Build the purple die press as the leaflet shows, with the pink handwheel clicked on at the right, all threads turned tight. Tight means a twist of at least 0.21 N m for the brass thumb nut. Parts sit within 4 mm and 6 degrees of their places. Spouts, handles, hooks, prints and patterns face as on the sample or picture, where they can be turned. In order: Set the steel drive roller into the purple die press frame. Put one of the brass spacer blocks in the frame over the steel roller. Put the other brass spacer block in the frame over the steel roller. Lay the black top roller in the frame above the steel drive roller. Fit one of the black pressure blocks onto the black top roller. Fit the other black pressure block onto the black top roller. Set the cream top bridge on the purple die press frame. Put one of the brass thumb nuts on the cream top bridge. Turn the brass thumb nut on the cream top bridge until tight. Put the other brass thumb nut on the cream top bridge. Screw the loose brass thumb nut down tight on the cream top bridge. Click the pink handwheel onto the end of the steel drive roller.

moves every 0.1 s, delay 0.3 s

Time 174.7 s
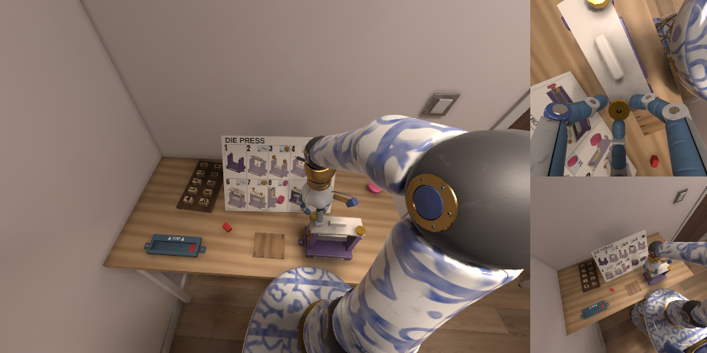C549 R540643335513599496419508441033t500475647i521513647m479512647e540531273

R501500499496468501500t500503499i496497498m506498498
R501500499499491500500t500507496i492494495m511496495
R500500500502520499500t500511494i487492492m517493492
R500500500505543498500t500512495i487492493m517493492
R500499500507553498500i486493493
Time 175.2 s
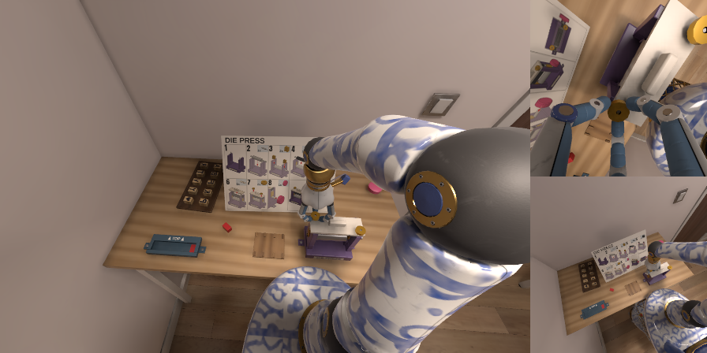C549 R539643335513599496493497400024t500480647i516510647m481510647e540531274

R500499500508555498500t500510496m514490493
R501499500507555497500i485495493
R501499500507555497500
R500500500507555497500
R500500500508555497500i484496493m513488493
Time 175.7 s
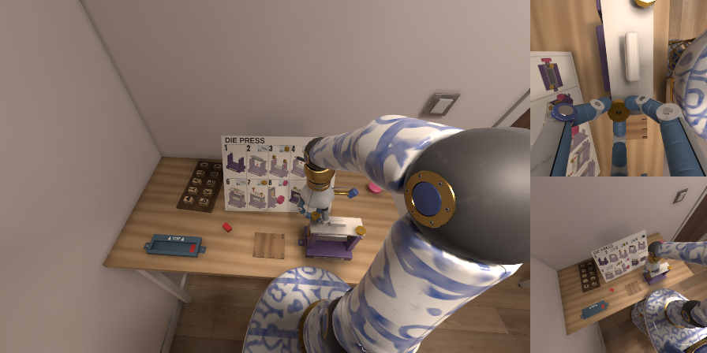C549 R539644335513599495430506428022t500481646i517507647m483511647e540531274

R501500501507555497500
R501499501507555497500
R501499501508555497500
R501500501508554497500i484497493m513487492
R501500501508555497500
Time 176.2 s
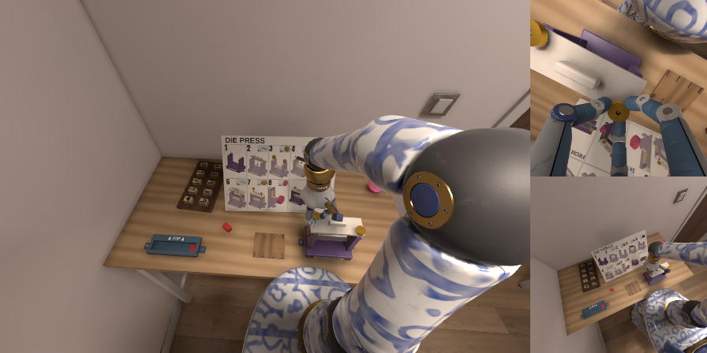C549 R539644335513599495403514522022t500481646i516508646m483511647e540531274

R502499501507555497500
R502499501507555497500i486498494m514488491
R503499501508555497500
R503499500508555497500
R502499500507555497500
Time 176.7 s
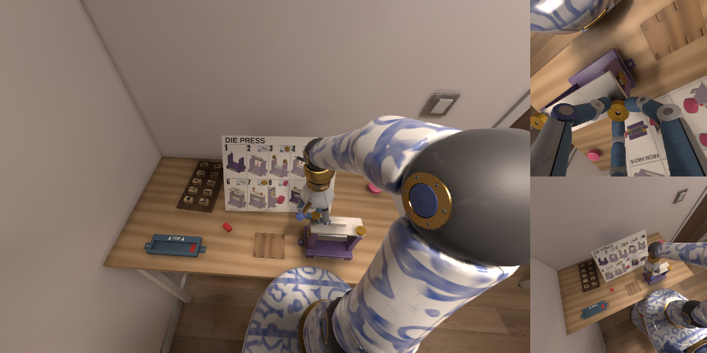C549 R539644335513599495469508595022t500481646i515508646m482510647e540531274

R503500500507555497500
R503500500507554497500
R502499499507555497500
R502499499507555497500
R502500499507555497500
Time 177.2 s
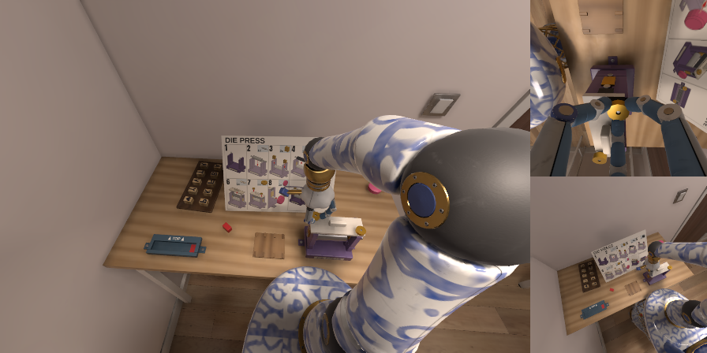C549 R539644335513599496564495576022t500481646i516509645m482509647e540531274

R502500499507555496500
R502499499507555496500
R502499498507555497500
R502500498507555497500
R501500498507551497500
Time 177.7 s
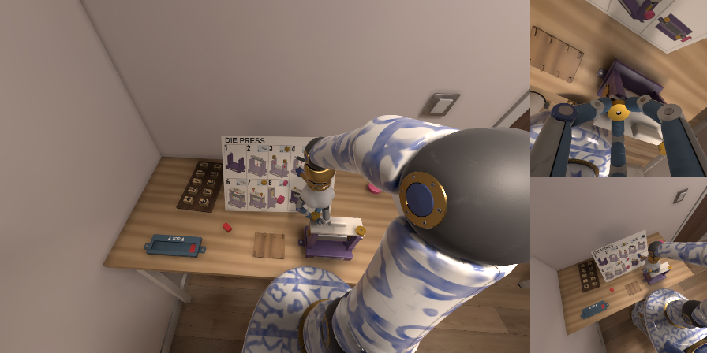C549 R539644335513599496598487485022t500481646i516509646m482509647e539531274

R501500499504532498500
R501500499501512499500i485498494m515490491
hold
R500500499500500499500
hold
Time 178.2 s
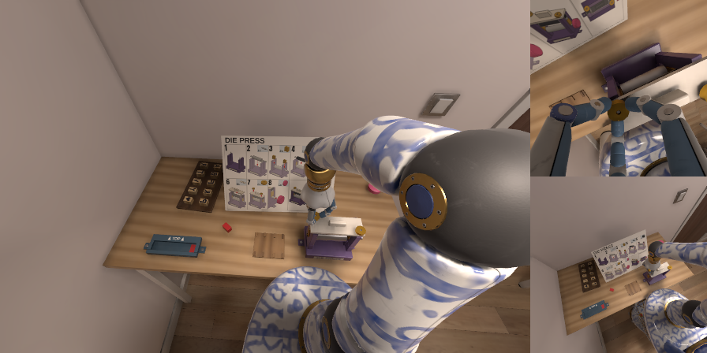C549 R539643335512599496550490414022t500481646i516509646m482509647e539531274

hold
Rt500508497i489497496m512493495
Rt500503499i496499499m504498499
Rt500499500i501500500m499500500
Rt500499500i501501500m499500500
Rt500498499i501501499m499500499
R500500499t500498499i502502499m498501499
Rt500497500i503502500m497502500
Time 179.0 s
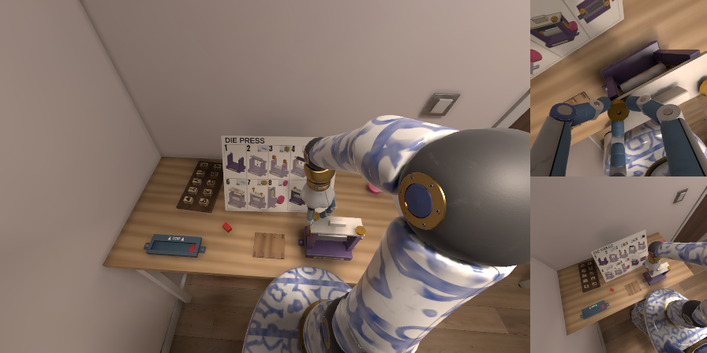C549 R539643335513599496548490413024t500480646i516510647m481510647e539531274

Rt500497500i502502500
R500500500499496500500
R500500500497477501500t500500501i502501500m500501500
R500499500494457502500t500500501
R500497500493448503500
R501496500493446503500
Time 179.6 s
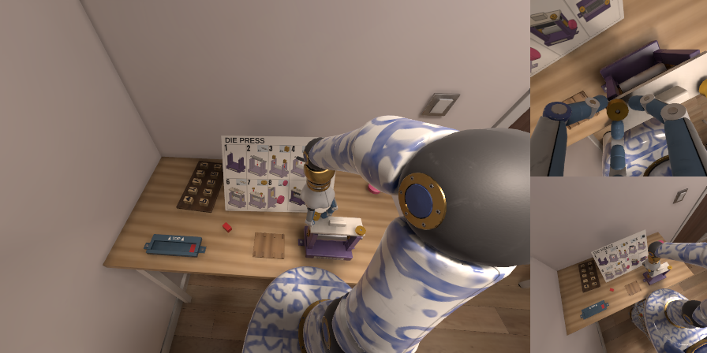C549 R539643335513599496549490413032t500476646i519512647m478511647e539531274

R501497500493446503500
R500499500493445502500
R500500500493445502500
R500500500493445503500
R500500500492445503500
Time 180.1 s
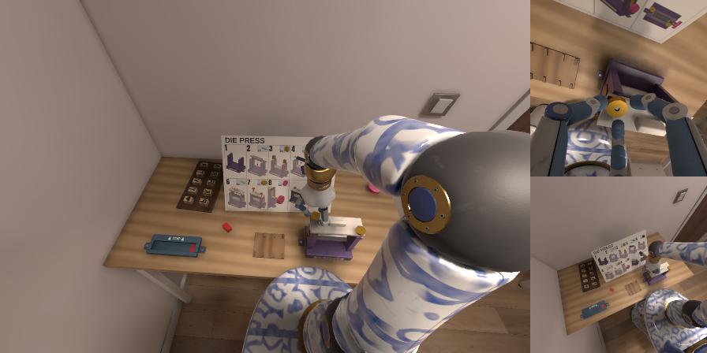C549 R540642335513599496598487488034t500475647i521513647m478512647e539531273

R500500500492445502500
R500500500493446502500
R500500500493445503500
R500500500493446503500
R500500500493446503500
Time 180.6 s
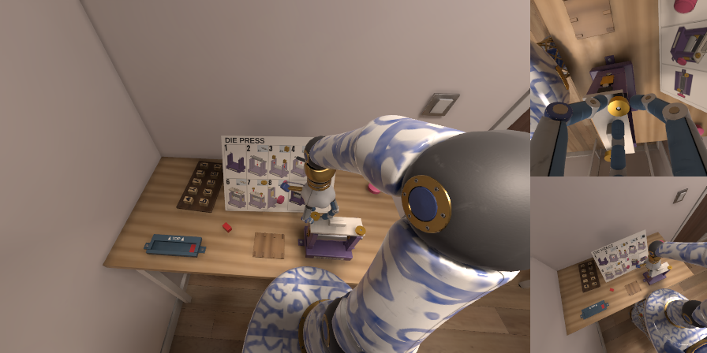C549 R540642335513599496562495578034t500475647i521513647m478512647e539531273

R500500500493445502500
R500499500493445502500
R500500500492445502500
R500500500492445502500
R500500500493445503500
